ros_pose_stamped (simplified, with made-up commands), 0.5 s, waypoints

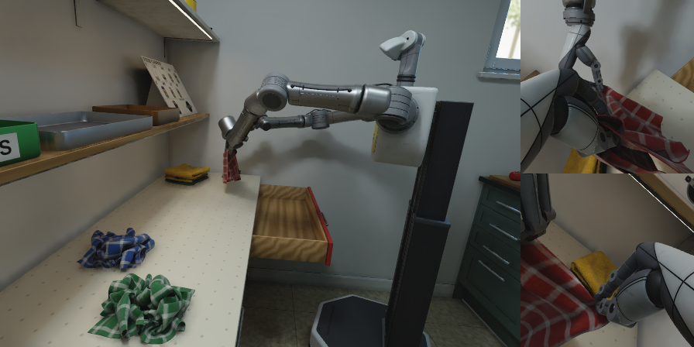R 861 -153 1016, 18 8 -98, 89 40 20, 0, tips 17 44 134, 26 55 136, 3 51 135, -11 49 131. L 798 -17 1013, 25 -25 -93, -26 91 -32, 0, tips 16 -38 135, 22 -50 126, 5 -47 121, -11 -60 132. Base. Camera 135 1275 1313, 35 -90 -26, -93 -37 7
right_pose: {position: {x: 0.8613, y: -0.1527, z: 1.0157}, orientation: {x: 0.540, y: 0.836, z: 0.084, w: 0.053}}
right_gripper: {position: 0.0000}
right_thumb: {thumb_x: 0.0175, thumb_y: 0.0439, thumb_z: 0.1336}
right_index: {index_x: 0.0256, index_y: 0.0551, index_z: 0.1360}
right_middle: {middle_x: 0.0026, middle_y: 0.0509, middle_z: 0.1345}
right_ring: {ring_x: -0.0114, ring_y: 0.0494, ring_z: 0.1305}
left_pose: {position: {x: 0.7981, y: -0.0168, z: 1.0133}, orientation: {x: -0.150, y: 0.972, z: -0.147, w: 0.107}}
left_gripper: {position: 0.0000}
left_thumb: {thumb_x: 0.0164, thumb_y: -0.0377, thumb_z: 0.1348}
left_index: {index_x: 0.0222, index_y: -0.0504, index_z: 0.1259}
left_middle: {middle_x: 0.0054, middle_y: -0.0474, middle_z: 0.1213}
left_ring: {ring_x: -0.0111, ring_y: -0.0603, ring_z: 0.1315}
base: {forward: 0.0000, left: 0.0000, turn_left: 0.000}

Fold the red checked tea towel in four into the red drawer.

right_pose: {position: {x: 0.8689, y: -0.1567, z: 1.0135}, orientation: {x: 0.571, y: 0.814, z: 0.087, w: 0.059}}
right_thumb: {thumb_x: 0.0225, thumb_y: 0.0790, thumb_z: 0.1146}
right_index: {index_x: 0.0188, index_y: 0.0311, index_z: 0.1246}
right_middle: {middle_x: 0.0058, middle_y: 0.0414, middle_z: 0.1285}
right_ring: {ring_x: -0.0113, ring_y: 0.0523, ring_z: 0.1314}
left_pose: {position: {x: 0.8186, y: -0.0130, z: 1.0133}, orientation: {x: -0.122, y: 0.978, z: -0.134, w: 0.108}}
left_thumb: {thumb_x: 0.0198, thumb_y: -0.0549, thumb_z: 0.1298}
left_index: {index_x: 0.0211, index_y: -0.0384, index_z: 0.1180}
left_middle: {middle_x: 0.0054, middle_y: -0.0377, middle_z: 0.1118}
left_ring: {ring_x: -0.0109, ring_y: -0.0594, ring_z: 0.1315}
